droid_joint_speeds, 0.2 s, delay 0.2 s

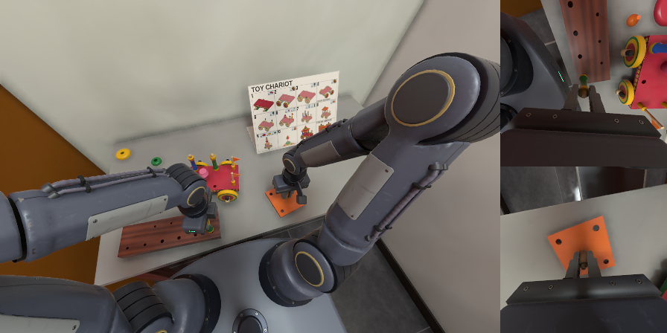R joints -12 16 -19 136 -31 30 26, 296 -240 36, 0 0 -100, 7 100 0, 13. L joints -51 15 -7 131 -17 50 -54, 249 50 123, 0 0 -100, 94 -35 0, 20. Torso joints 487. Base. Camera 40 -22 669, 54 -17 -82, -29 -96 0

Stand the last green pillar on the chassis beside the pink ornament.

[0.00, 0.00, 0.00, 0.00, 0.00, 0.00, 0.00, 1.00, 0.19, 0.31, -0.05, -0.63, 0.04, 0.25, -0.19, 1.00, 0.000, 0.000, 0.000, 0.00]
